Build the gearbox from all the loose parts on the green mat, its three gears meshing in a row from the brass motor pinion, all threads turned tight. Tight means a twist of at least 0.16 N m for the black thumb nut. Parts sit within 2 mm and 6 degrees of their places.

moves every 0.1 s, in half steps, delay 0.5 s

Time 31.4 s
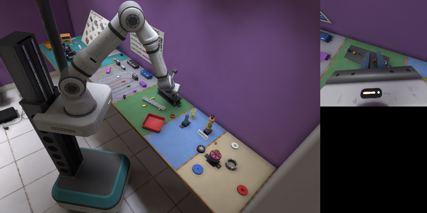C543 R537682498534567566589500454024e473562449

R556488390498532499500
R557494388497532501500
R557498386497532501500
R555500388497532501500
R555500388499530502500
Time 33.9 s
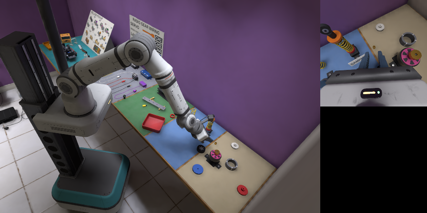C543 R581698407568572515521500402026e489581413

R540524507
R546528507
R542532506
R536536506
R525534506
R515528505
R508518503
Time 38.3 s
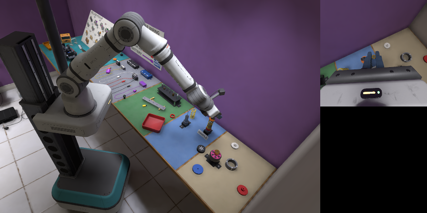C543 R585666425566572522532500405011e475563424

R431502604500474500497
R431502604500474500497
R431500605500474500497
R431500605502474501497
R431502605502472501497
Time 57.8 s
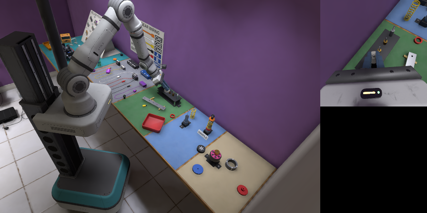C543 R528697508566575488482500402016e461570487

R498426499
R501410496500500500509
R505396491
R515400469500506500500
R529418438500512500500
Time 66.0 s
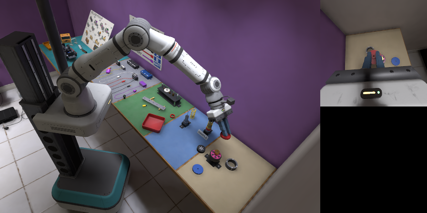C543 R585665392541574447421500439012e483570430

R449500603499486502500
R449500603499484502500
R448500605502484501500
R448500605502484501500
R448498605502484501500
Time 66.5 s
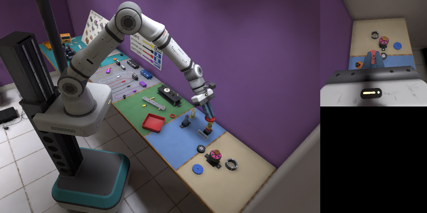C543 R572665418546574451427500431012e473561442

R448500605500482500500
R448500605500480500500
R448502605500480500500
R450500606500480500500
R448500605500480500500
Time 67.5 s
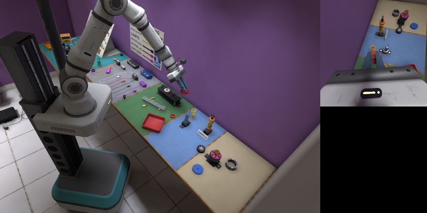C543 R546665471559574467451500413012e456553462

R473566556
R485566533502494501500
R494556511
R497542501
R500522500
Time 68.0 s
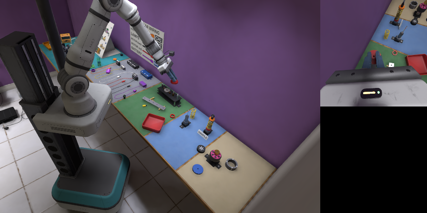C543 R534671496563574477466500406012e452555473

R500508500
hold
hold
hold
hold
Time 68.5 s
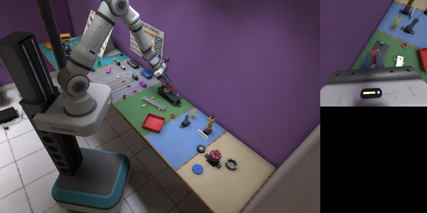C543 R531684502563575480470500405012e457562480

R504502499
R506506500498500499500
R509508499
R506510500
R504510499500498500500
R502510501
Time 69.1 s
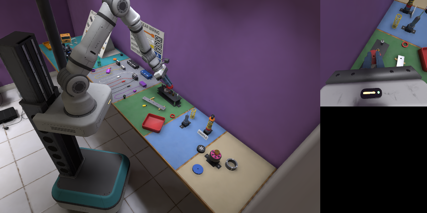C543 R531685502563575480470500405012e457562480

R500510500
R500512500
R500512500
R500512500
R500510500
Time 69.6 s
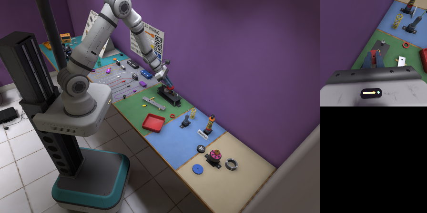C543 R532687502564574480470499404012e459564481

R500512500
R500512500
R500512500
R500510500
R500510500
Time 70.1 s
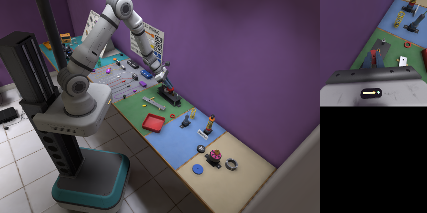C543 R532690502564574480470499404012e461566483

R500512500
R500512500
R500510500
R500506500
hold
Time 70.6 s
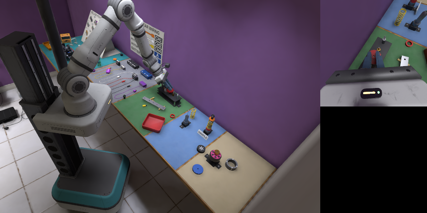C543 R532693502564574480470499404012e462568484

hold
hold
R500500500500500500510
R500500500500500500506
hold
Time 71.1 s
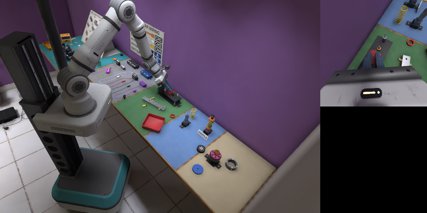C543 R532695502564574480470499404012e463569485

hold
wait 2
R500490500
R500470500
R498446499
R498426499501500498500
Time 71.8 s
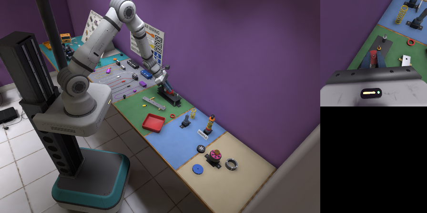C543 R533695502564574480470499404018e463569485

R501410492501502498540
R504398482499506497540
R511406455499512497540
R518430422499520497540
R524458392499524497534
R527476381499528497500
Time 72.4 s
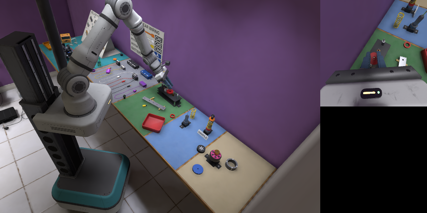C543 R532684502564574480470500404018e457561479

R526488378499528497500
R526496378497530497500
R526500378497530497500
R526500380497530497500
R526498380497528497500
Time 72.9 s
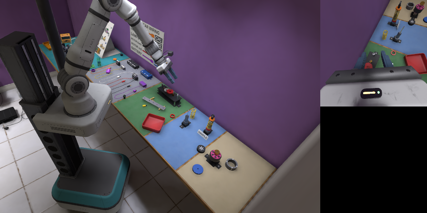C543 R536666485562573471457500410053e452552465

R524498379497528497500
R524498377497528497500
R524498379499528497500
R524498379499528497500
R523500381496528499500
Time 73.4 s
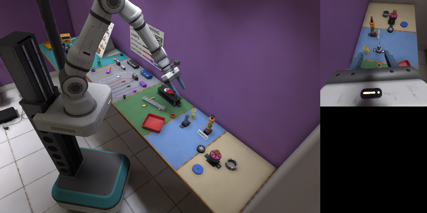C543 R543665454554571455436500423065e458552456

R523500381496526499500
R525500382496526499500
R523506381497526497500
R524518384497524497500
R522536391496522499500
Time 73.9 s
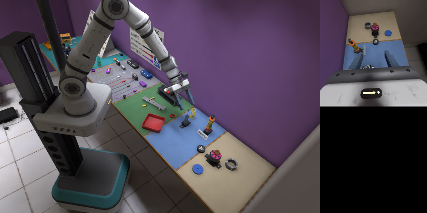C543 R549665424543569442419500441065e465555445

R520556401496520499500
R516578421496516499500
R512596445496512499500
R506598468496506499500
R503590486
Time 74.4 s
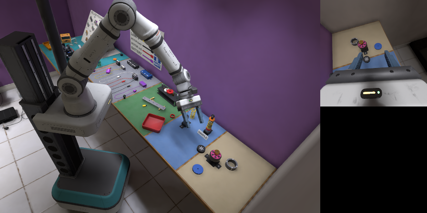C543 R555668394530567432408500460065e475562433

R499570496499502497500
R499552502
R501532503
hold
R500502500
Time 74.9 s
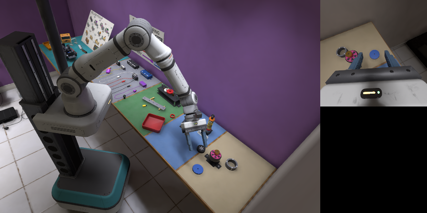C543 R558689378522565427404500471065e490578427

hold
hold
R501508490
R505516479499500502494
R509526467
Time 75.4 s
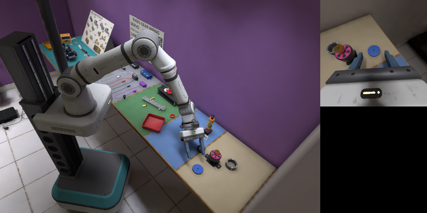C543 R558698378522564427404501471065e493584427

R512530464
R510534465
R508536471
R506532481
R504526487
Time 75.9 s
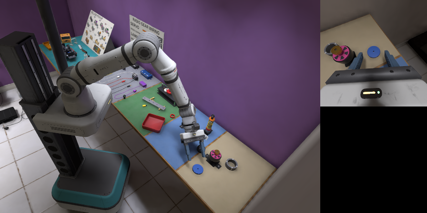C543 R559701375522564427404500471058e495586424

R502518494
R501510498
hold
hold
R500500500500500500485
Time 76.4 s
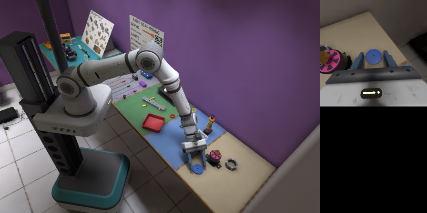C543 R561709368522564427404500472059e498594420

hold
hold
hold
hold
hold
R498480499
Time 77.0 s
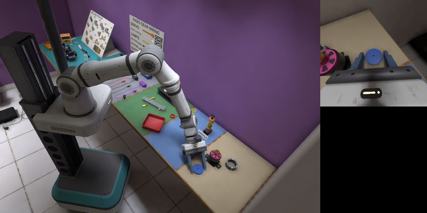C543 R561711368522564427404500471055e499595420

R498460499
R500434500500498500500
R500420500
R500402500
R499390502500498500500
R498384512500496500500
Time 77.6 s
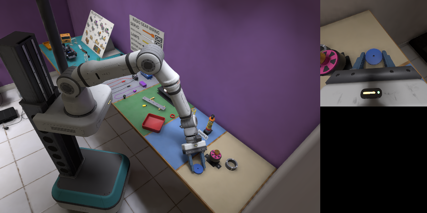C543 R561707368522564427404500471050e497592420

R496388526500494500500
R490404554500490500500
R485424577498486499500
R481448599498482499500
R480466609499478502500
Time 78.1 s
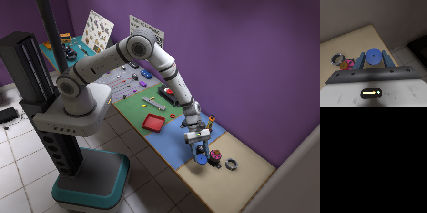C543 R561683369524565427405500469050e487575422

R479482613502476501500
R478492615502476501500
R478500615500476500500
R480502618500476500500
R478500617500476500500
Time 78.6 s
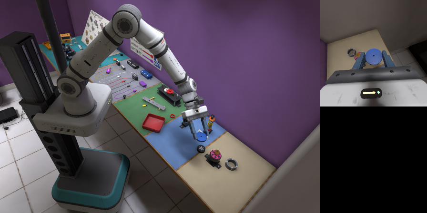C543 R558666389533564431410500457050e474561432

R478500617500474500500
R478500617502472501500
R480502618502472501500
R480500618502472501500
R477500619500472500500
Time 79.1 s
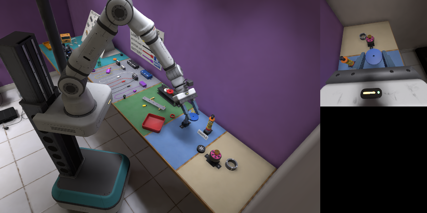C543 R552665418547564439421500439050e466555444

R477500619500472500500
R477500619500472500500
R477502619502472501500
R477506619502472501500
R478514617500472500500
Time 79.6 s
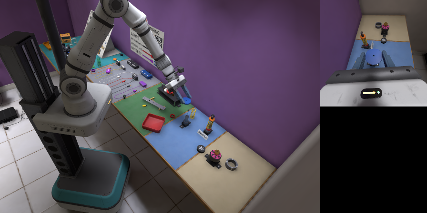C543 R547665447560564452438500422050e459553455

R479526613500472500500
R481548601500474500500
R482564585502478501500
R488574555502486501500
R494572530500492500500
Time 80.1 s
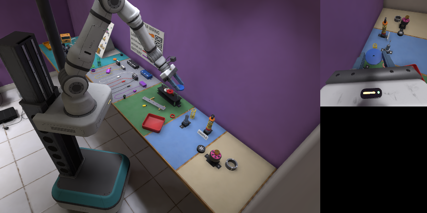C543 R541666477570564468458500409050e454553466

R499558508500496500500
R499542502
R498520499
R498508499
R500500500
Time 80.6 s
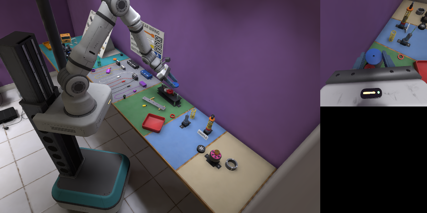C543 R537681495574564479473500404050e459562478

hold
hold
R500500500
R503504499500498500500
R503508499
R503510499500498500500
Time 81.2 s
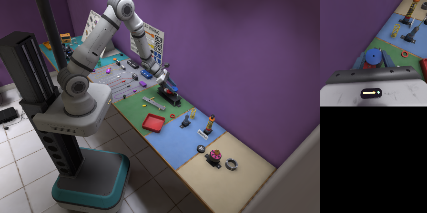C543 R537687496574564480474500404050e462566481

R502510501500498500500
R500510500
R500512500
R500512500
R500510500
R500510500
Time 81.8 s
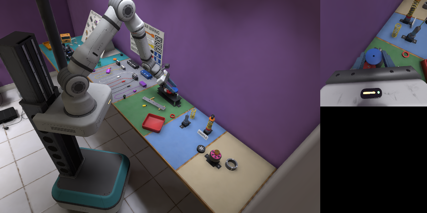C543 R538689495574564481475500403050e463567481

R500512500
R500512500
R500510500
R500510500
R500510500
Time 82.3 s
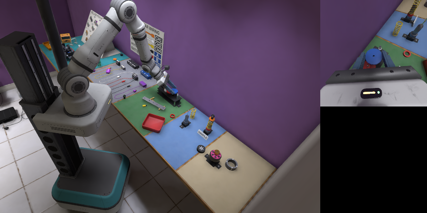C543 R538692495574564481475500403050e465569482

R500508500
hold
hold
hold
R500500500500500500510
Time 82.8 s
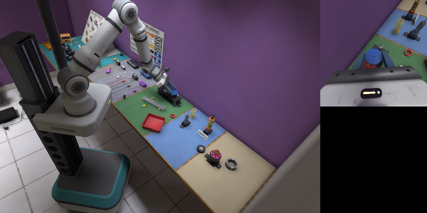C543 R538694495574564481475500403050e466571483

hold
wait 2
R500490500
R500474500
R498454499501502503500
R497440497502504507500
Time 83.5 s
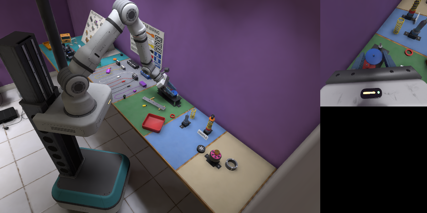C543 R538695496574564481475500403060e467571484

R486446491503506516482
R469468485506510525500
R454488480509514530500
R446498478510516533500
R442502476512516534500
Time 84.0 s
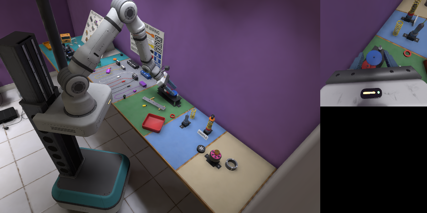C543 R537689496573565481475500403060e462565480

R441504476512516534500
R442506478513516532500
R443508481514516532500
R443512481516516533500
R448516480517516531500
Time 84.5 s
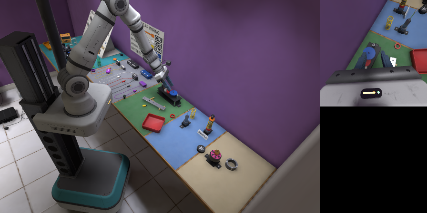C543 R528683491554581479465500406042e456557472

R451524483517514531500
R458530488517514531500
R465536492516514527500
R476540496514512522500
R485540499511510518500
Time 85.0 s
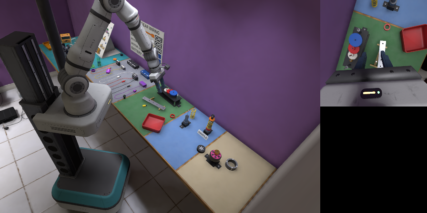C543 R514685486528595485453500412042e454553465

R494536500508506513500
R497524501506504508500
R497512501
hold
hold
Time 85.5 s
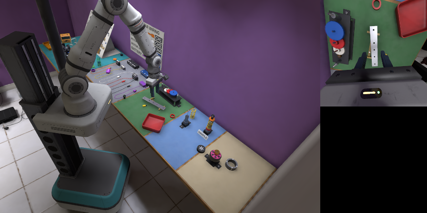C543 R505693484505600497443500418042e461556463

hold
R500514500
R500530500500500500494
R499546502
R499550502502502501500
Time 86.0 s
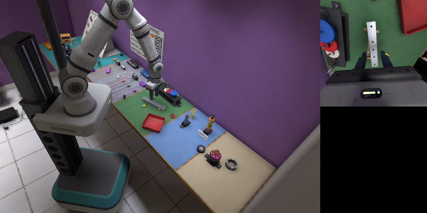C543 R504698484500600500441500419042e464558463

R499546502
R500536500
R500522500
R498510499
R500502500
hold
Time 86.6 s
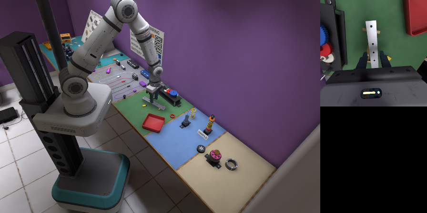C543 R504707485500600500440500420036e470565467

R500500500500500500485
hold
hold
hold
hold
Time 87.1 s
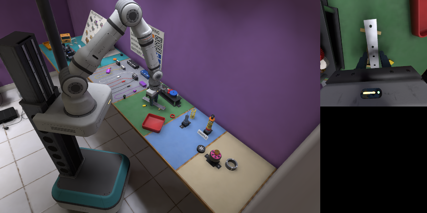C543 R504711485500600501440500420036e472567468

hold
R500480500
R500460500
R500434500498508499500
R498422499498518499500
R500418500500538500500
R500426500500554500500
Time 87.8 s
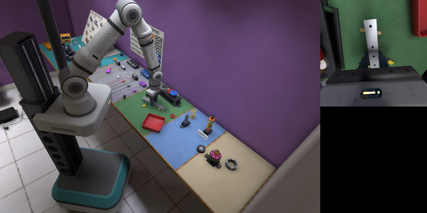C543 R504711485500600500440500420027e472566467

R504444501500566500500
R505462504500568500500
R506476506500568500500
R508482507500568500500
R512490508500570500500
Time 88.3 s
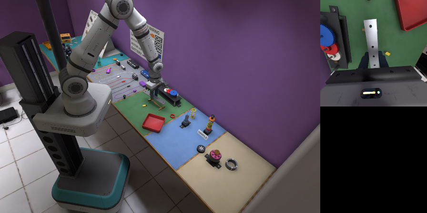C543 R504694485500600500427500432027e460555461

R518494510501570498500
R519498513501568498500
R518498515500568500500
R517500512500568500500
R519500513500568500500
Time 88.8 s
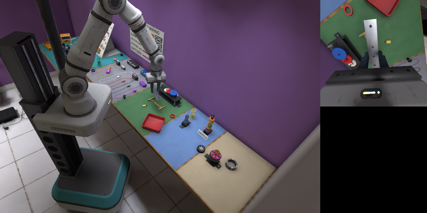C543 R506686486500600500401500484027e457553460

R519500513501568498500
R519498513500568500500
R517500512500568500500
R519500513500570500500
R519500513501570498500
